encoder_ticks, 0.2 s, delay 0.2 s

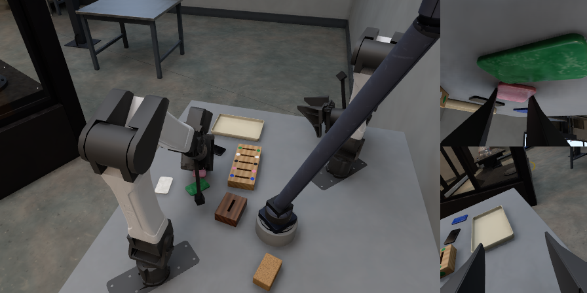R joints -65 -5 157 45 15 80, 277 -349 911, 85 48 -24, 46 -88 -12, 75. L joints 51 -6 144 0 100 11, 282 56 814, 54 -40 -74, 60 80 0, 39. Camera -323 372 1458, 65 -42 -63, -54 -84 0
1311,1986,3834,2556,2213,2962,75,2633,1980,3692,2047,3185,2175,39

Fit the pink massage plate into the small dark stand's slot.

1311,1986,3834,2556,2213,2962,75,2632,1927,3628,2220,3142,2219,29
